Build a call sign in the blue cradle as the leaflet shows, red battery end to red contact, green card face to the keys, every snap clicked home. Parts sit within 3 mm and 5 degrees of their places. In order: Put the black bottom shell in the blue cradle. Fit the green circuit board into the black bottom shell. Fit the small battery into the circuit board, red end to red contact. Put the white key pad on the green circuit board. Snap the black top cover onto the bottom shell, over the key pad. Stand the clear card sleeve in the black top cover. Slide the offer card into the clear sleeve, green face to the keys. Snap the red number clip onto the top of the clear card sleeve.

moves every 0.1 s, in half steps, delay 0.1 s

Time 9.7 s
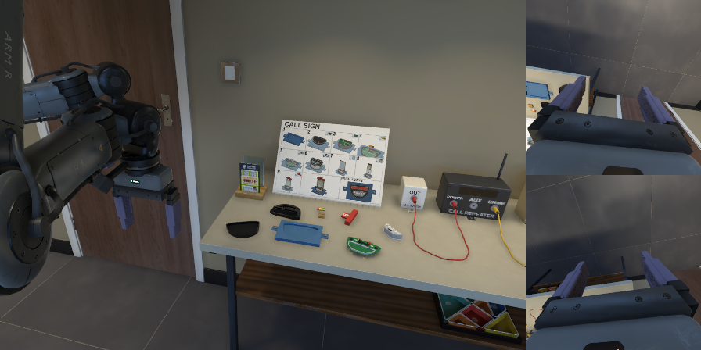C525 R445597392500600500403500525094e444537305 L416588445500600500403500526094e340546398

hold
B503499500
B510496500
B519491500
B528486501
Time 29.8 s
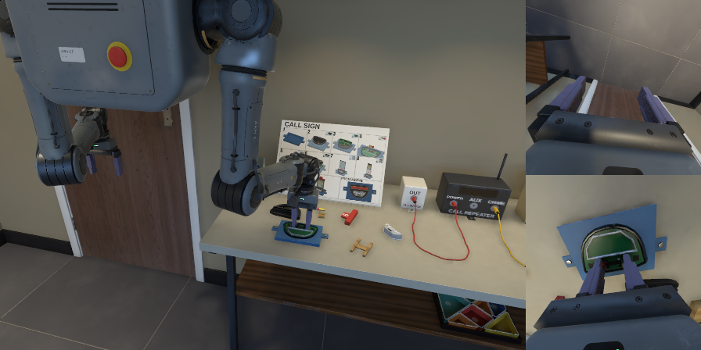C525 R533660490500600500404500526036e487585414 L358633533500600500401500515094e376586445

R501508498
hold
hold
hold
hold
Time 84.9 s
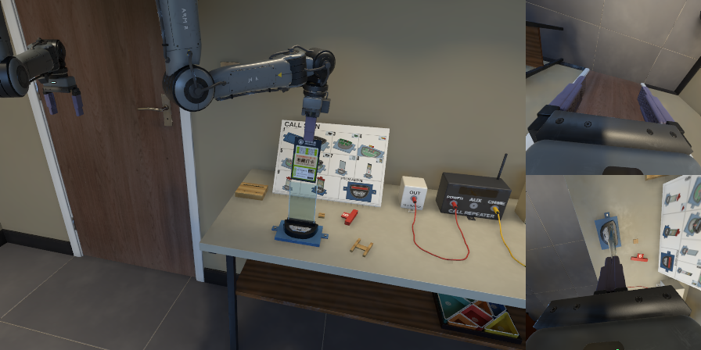C525 R534583489494600502524499597000e458536444 L322584554500600500401500516094e340536465

R503508500
R506504499
R504506501500500497500
R499508502
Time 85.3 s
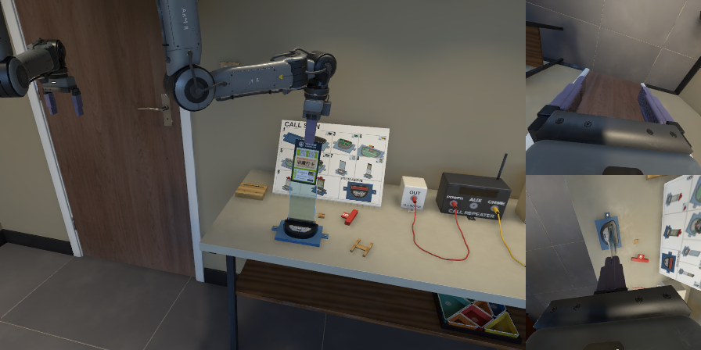C525 R535585489494600502524499597000e459536445 L322584554500600500401500516094e340536465

R496506499500500497500
hold
R500500500
hold
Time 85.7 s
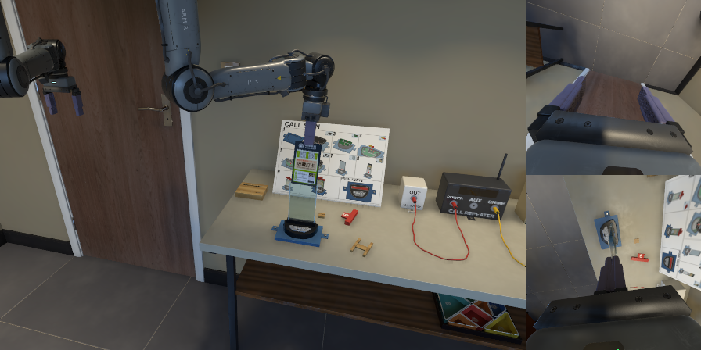C525 R534586489496600502524499597000e458536443 L322584554500600500401500516094e340536465

hold
R497512500500500497500
R492526501499500494500
R489546502499500494500
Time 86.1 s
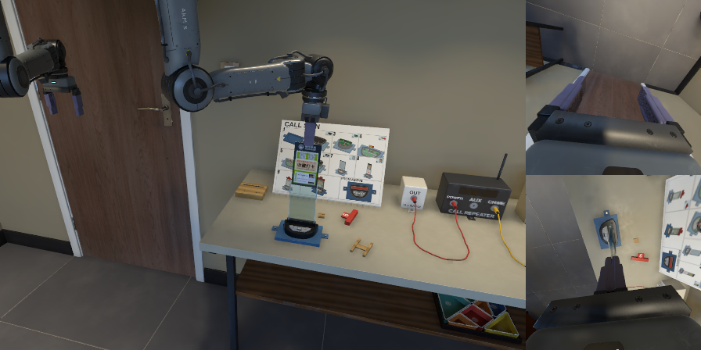C525 R533589490498600501524499597000e457536442 L322584554500600500401500516094e340536465

R494562501
R499574502500500497500
R499582502
R500580500
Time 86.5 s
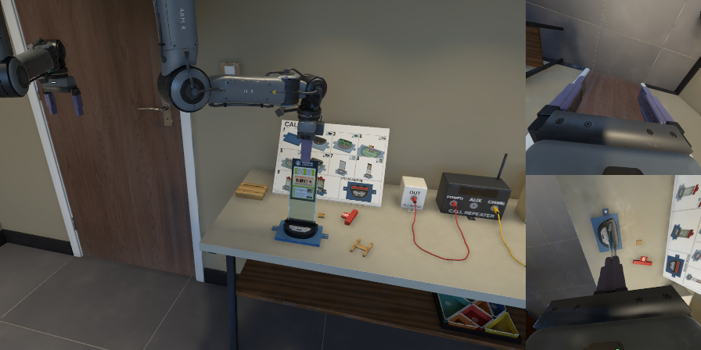C525 R533605490500600500524500597000e456536443 L322584554500600500401500516094e340536465

R500574500
R500556500
R500534500
R500516500
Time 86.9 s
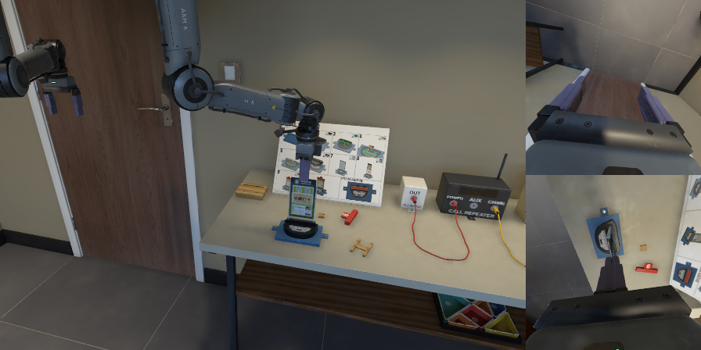C525 R533617490500600501524499597000e458536445 L322584554500600500401500516094e340536465

hold
R500500500
hold
R500500500500500500516
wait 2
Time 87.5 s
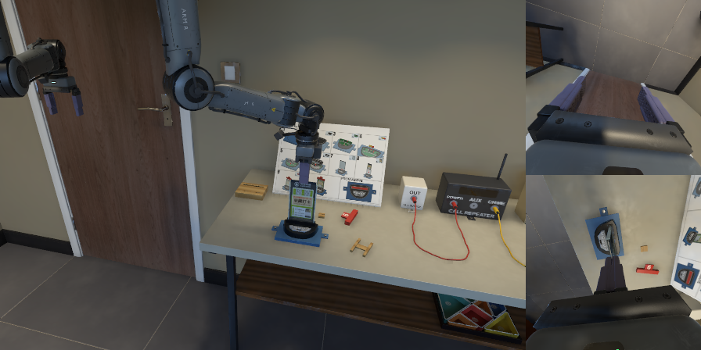C525 R533618490500600501524499597000e458536446 L322584554500600500401500516094e340536465

hold
hold
hold
R500482500
R503466502500494503532
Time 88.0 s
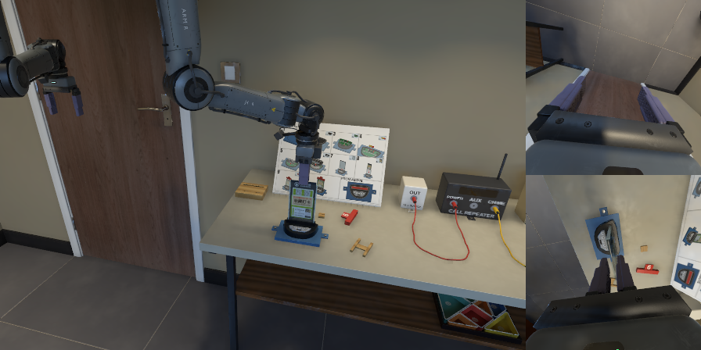C525 R533618490500600501524499597016e458536446 L322584554500600500401500516094e340536465

R514468508501472506500
R526476516500448510500
R531484519499434512500
R532488520498428513500
